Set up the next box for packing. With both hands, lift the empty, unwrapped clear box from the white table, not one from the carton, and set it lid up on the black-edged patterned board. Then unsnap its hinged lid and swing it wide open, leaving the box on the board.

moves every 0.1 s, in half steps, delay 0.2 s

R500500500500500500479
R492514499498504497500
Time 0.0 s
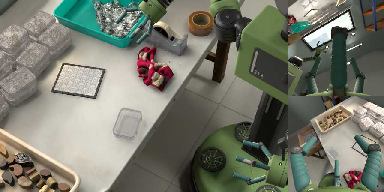C554 R479761505429550450432472568102e551751593 L560785401409507540460501408102e673812396

R475534496496508491500
R459564488491514484500
R444590481489520478500
R443608472486524473500
R448620466486526471500
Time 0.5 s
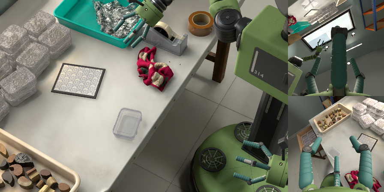C554 R476767504430552452434477571081e549750592 L561785401409507540460501408102e673812396

R461624459484526472500
R473628456484528472500
R486628451484528472500
R498630450485528469500
R510628449485526469500
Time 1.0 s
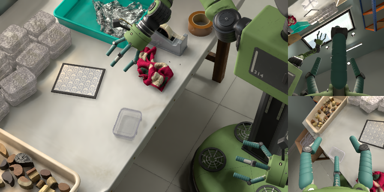C554 R467790497433561458445496583081e532752587 L560785401409507540460501408102e673812396

R519628452485526469500
R532628455484528472500
R541626458484528472500
R551624465484528472500
R559622472483526470500
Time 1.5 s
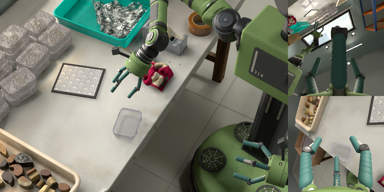C554 R469815487439570463462515591081e515761577 L560785401409507540460501408102e673812396

R560608481486524473500
R553588488488520477500
R538560495493514483500
hold
hold
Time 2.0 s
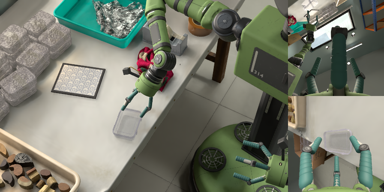C554 R480837482446577465481529594081e506769568 L560785401409507540460501408102e673812396

R503504500
R503502500500500500500
hold
R500500500
hold
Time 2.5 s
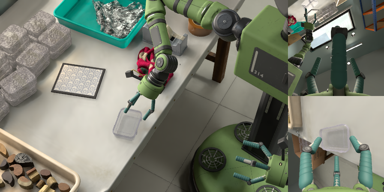C554 R481840482447578466484530594081e505770567 L560785401409507540460501408102e673812396

R500508500
R501524502
R498540501
R488548497
R477542492500496500500
R470526489500490500500
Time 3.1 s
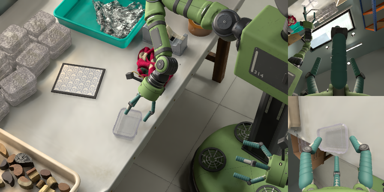C554 R481843482447578466484530594081e504771566 L560785401409507540460501408102e673812396

R467512489500478500500
R466504490500468500500
R463500490500460500500
R463498487500454500500
R464498484500454500500
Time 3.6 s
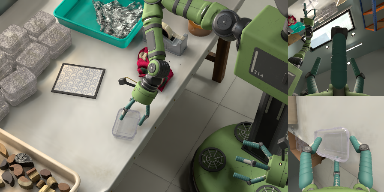C554 R476848480452578460473530592081e504772565 L560785401409507540460501408102e673812396

R465498483498452501500
R467498482498454501500
R466498480498452501500
R468498476500454500500
R470498475500452500500
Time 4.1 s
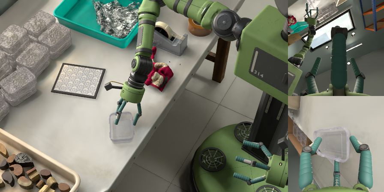C554 R469848477466578447447530579081e505770567 L560785401409507540460501408102e673812396

R472498471500452500500
R473498470498452501500
R477498468498452501500
R481500467498452501500
R484498467498456501500
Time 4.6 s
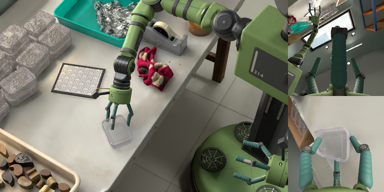C554 R463848473484578440425530559081e502773563 L560785401409507540460501408102e673812396

R489498471497462500500
R494498477498472501500
hold
R498500494500492500500
R499500498
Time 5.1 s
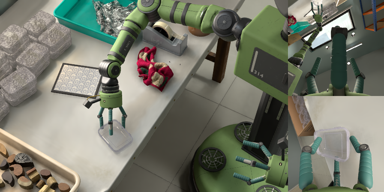C554 R460848467501578437412531537081e499778556 L560785401409507540460501408102e673812396

hold
hold
R501498504500502500514
R497490527498508501500
R494482556498516501500
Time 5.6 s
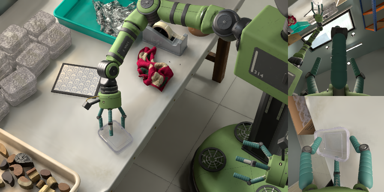C554 R460848466502578437411531535081e498779555 L560785401409507540460501408102e673812396

R483472589497524502500
R470466613496532501500
R453464626496536501500
R439468628496538501500
R425474626496538501500e537464545
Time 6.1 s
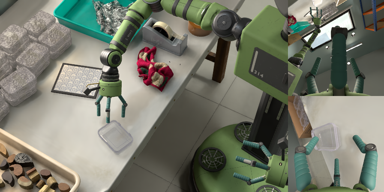C554 R457843480493576436417531546095e502773563 L560785401409507540460501408102e673812396

R418480621494538502500
R408484618494538502500
R403488615494538502500
R399496613496538501500
R395502608496540501500
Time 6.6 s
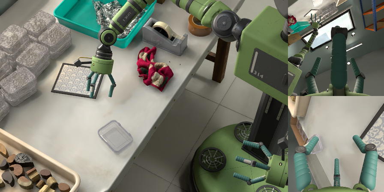C554 R442839504476574437431532565095e509765572 L560785401409507540460501408102e673812395

R392510603496540501500
R393516597494538502500
R405520581496532501500
R425520564497526502500
R453514537
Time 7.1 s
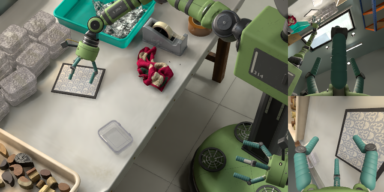C554 R422840524460572443449535579095e507768570 L560785401409507540460501408102e673812395

hold
hold
hold
R498500501500502500500
hold
hold
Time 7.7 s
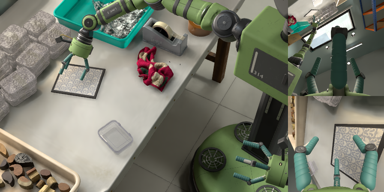C554 R414842531454571446456535583095e504773566 L560785401409507540460501408102e673812395

R500508500 L480508510486506505460
R501518502 L461516518474510509460
R500534500 L440524526463516514460
R500542500 L431528530457518516460
R499542498 L427530533453518517460
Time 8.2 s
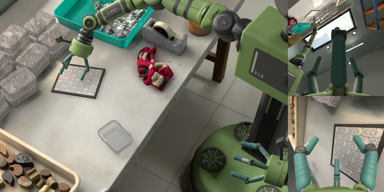C554 R414842531454571446457535583095e504773565 L558786402409508542458496409087e670813395

R500534500 L429532534451518518461
R500524500 L430532533451518518500
R503516498 L430534533453518517500
R513516491 L429534532453518517500
R527516483502502499500 L427536533453518517500
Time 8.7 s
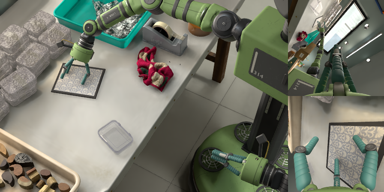C554 R414849531454570446457536583095e502776563 L545792408414511550450464421006e654818394

R548516470500504497500 L429536534453518517500
R568514458499506496500 L429538534453518517500
R583512447498506494500 L432538532453518517500
R585512443497506492500 L432540532453518517500
R583512445495506494500 L432540532453518517500
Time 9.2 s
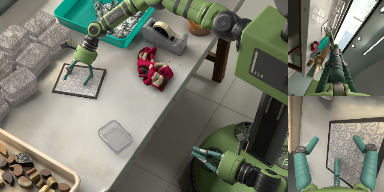C554 R418849529451570448458533584095e505772567 L531799415419518556447437444006e639819395

R583512445495506494500 L433542534451518518500
R586512445495506494500 L433542534451518518500
R588512444497506492500 L433544531451518518500
R587512442497508492500 L433546531453518517500
R587512442497508492500 L435548533452518515500
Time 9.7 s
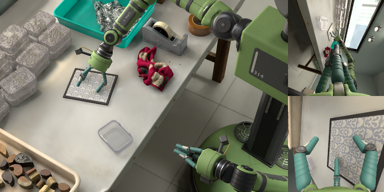C554 R433849520448570451462533586095e510764572 L518807421424527558451417474006e626818397

R587512442495508494500e492470486 L437550533452518515500
R587512442495506494500e491478487 L437550533453518517500
R587512442495506494500 L439552532453518517500
R586512445495508494500 L441552531453518517500
R586510445495508494500 L442554532451518518500
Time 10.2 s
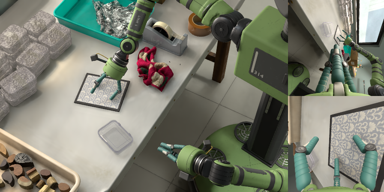C554 R448849510445570454467532589094e509757571 L506816428427538558459409508006e614815401

R586510445495508494500 L443556531451518518500
R583510447495506494500 L446560531451518518500
R576510452495506494500 L448560530453518517500
R565510460495506494500 L454558528455518516500
R551510468 L460554527461516514500
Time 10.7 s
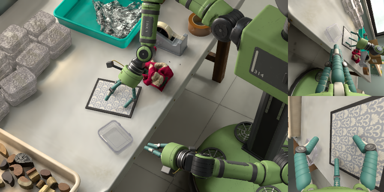C554 R462849501443570457471533590094e508756569 L495826434429547553474413542006e604812407

R532510479 L473538517471510511500
L485522511485506506500
R516510488 L494508502
hold
hold
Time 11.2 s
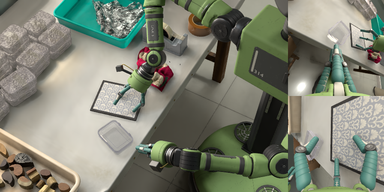C554 R470849497442570458474532591094e507759569 L488835439430553548486424563006e597811412

hold
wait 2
R516512488
R522512482494502492500
R533512474
R541514468493504490500
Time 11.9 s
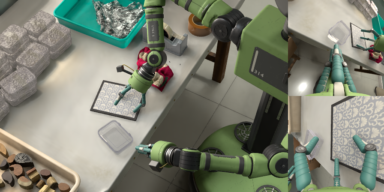C554 R470849496442570458474533591094e507759569 L488836439430553548487424564006e597811412

R545514463
R545514463491504491500
R546514462491504491500
R548514460491504491500
R549514459493504490500
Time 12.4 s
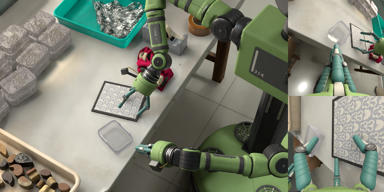C554 R475849493442570459475532591095e506763568 L488836439430553548487424564006e597811412

R548512460493504490500
R546512464491504491500
R539512469491504491500
R530512476491504491500
hold
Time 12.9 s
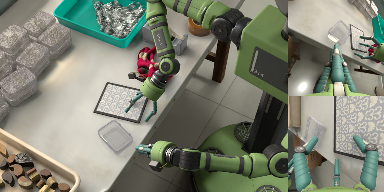C554 R482849487441570461477532592096e504770566 L488836439430553548487424564006e597811412

hold
hold
hold
hold
R495494504491500491500
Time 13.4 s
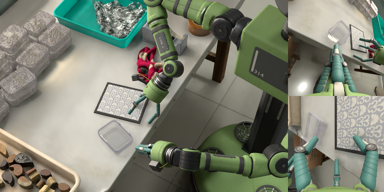C554 R484849485440570461479533592096e504774566 L488836439430553548487424564006e597811412

R477478519490502490500
R447464543487502489500
R416454568487502492500
R401458584487502492500
R392470593490502493500
R389484595490502493500
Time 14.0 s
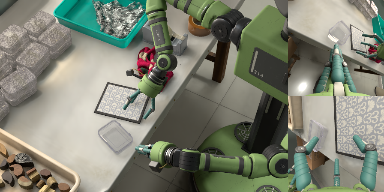C554 R478846490443571458481538590095e506761568 L487836438430553548487424564006e597811412

R387496597493502493500
R394510592493500493500
R403522585
R426534566498500497500
R452540542
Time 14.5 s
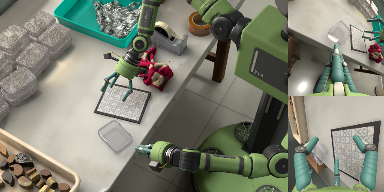C554 R457842508446571454484545588095e513749572 L487836438430553548487424564006e597811412

R483534515
R508524494
R528512477
R539506469
R541502465
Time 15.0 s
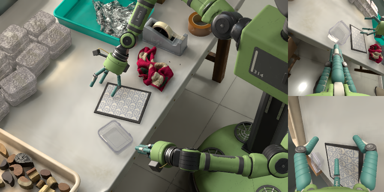C554 R447848516448571453484547587095e513756575 L487836438430553548487424564006e597811412

R543502464
R546504462e498502497
R549504459
R545504463
R539506469
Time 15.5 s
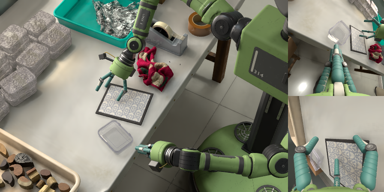C554 R454848511446570454484545588095e512755573 L487836439430553548487424564006e597811412

hold
R519508486
hold
hold
hold
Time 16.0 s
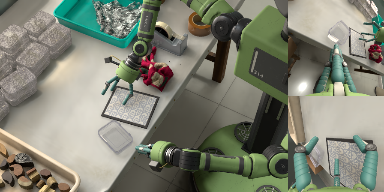C554 R459848506446570454483545588095e512755573 L488836438430553548487424564006e597811412

R501494494494492499460
R494480492494482502460
R491462477493470507460
R489450464495462514500
R500450448496458518500
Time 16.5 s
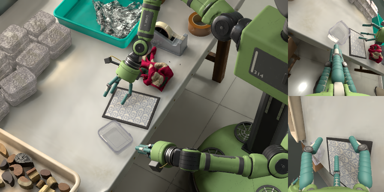C554 R459847505448569450478546586064e512755574 L488836438430553548487424564006e597811412

R509458434497456520500
R516468427497454520500
R519476420496452518500
R519484420496452518500
R519492420496454518500
